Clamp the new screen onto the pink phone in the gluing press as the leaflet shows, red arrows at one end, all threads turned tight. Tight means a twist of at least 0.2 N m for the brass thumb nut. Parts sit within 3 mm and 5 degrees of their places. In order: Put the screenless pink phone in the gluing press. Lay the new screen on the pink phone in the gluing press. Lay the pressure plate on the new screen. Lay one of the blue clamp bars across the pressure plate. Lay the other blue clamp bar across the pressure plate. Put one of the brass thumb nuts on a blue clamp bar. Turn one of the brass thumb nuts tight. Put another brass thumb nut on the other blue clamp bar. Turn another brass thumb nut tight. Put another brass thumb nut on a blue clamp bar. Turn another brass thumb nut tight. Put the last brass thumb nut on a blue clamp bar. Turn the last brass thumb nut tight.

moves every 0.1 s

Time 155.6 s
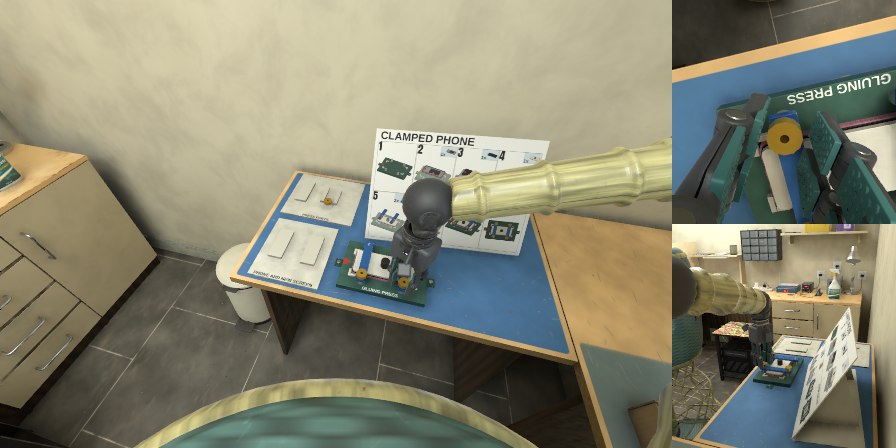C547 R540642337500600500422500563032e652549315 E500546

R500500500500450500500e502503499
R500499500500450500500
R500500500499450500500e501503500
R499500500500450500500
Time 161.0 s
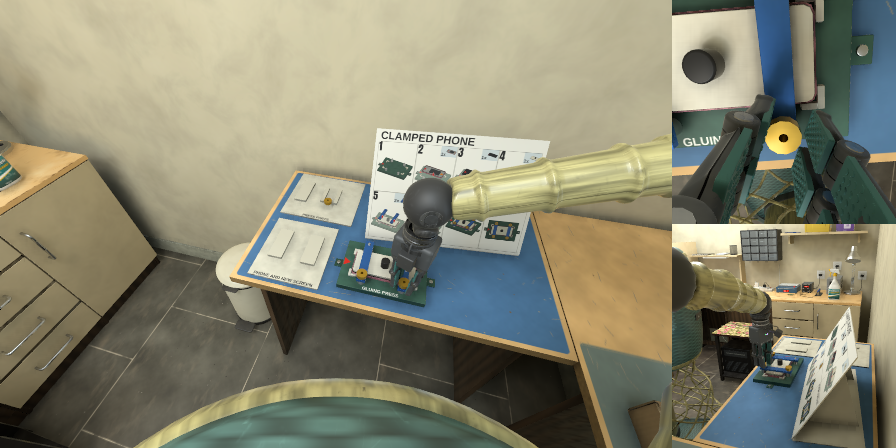C547 R540642338500600500587500451031e652546315 E500546

R499500500500446499500e500501502
R499499500500447499500
R499500500500448500500e501502500
R500500500500448500500e501504500
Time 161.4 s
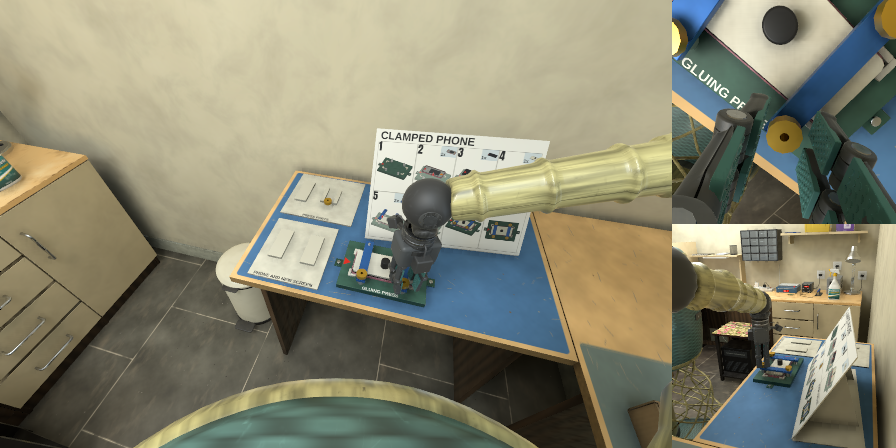C547 R540642338500600500596500528033e652546315 E500546

R500500500499447500500e502504500
R500499500500447500500
R499499500500448500500e501502500
R499499500500448500500
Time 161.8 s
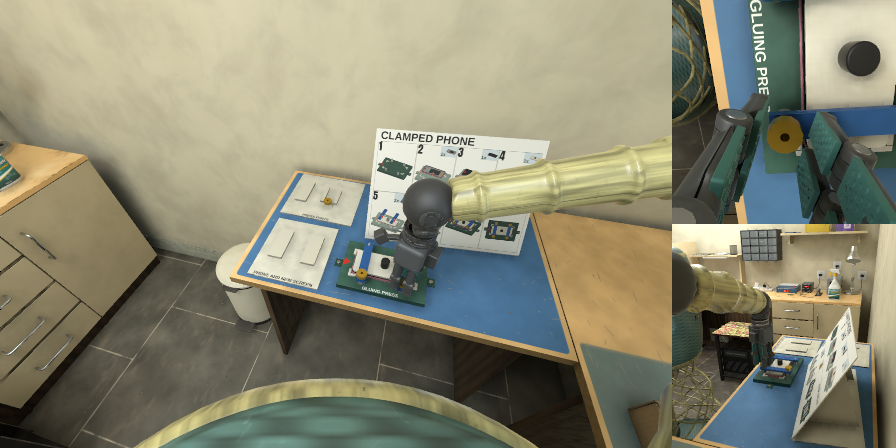C547 R540642338500600500548500588033e652548315 E500546

R500500500500449500500e500503500
R500500500500450500500
R500500500500450500500e500503500
R499500500500450500500
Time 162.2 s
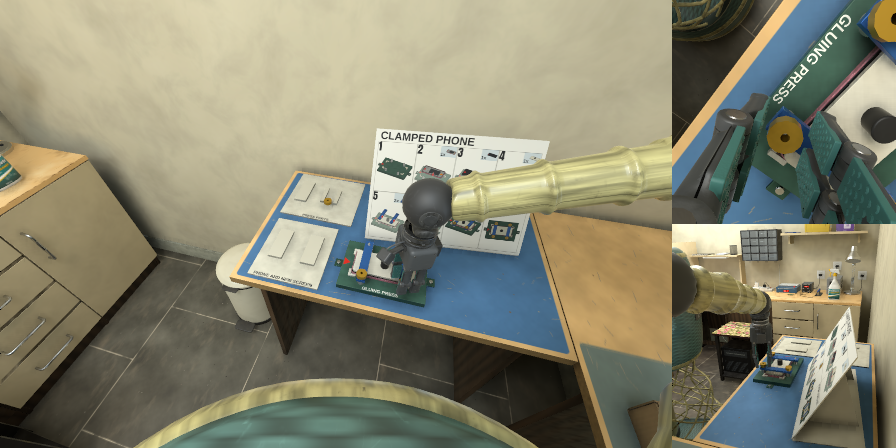C547 R540642338500600500475500597033e652548315 E500546

R499500500500450500500e501504500
R500500500500450500500
R500500499500450500500e502503499
R500500500500450500500
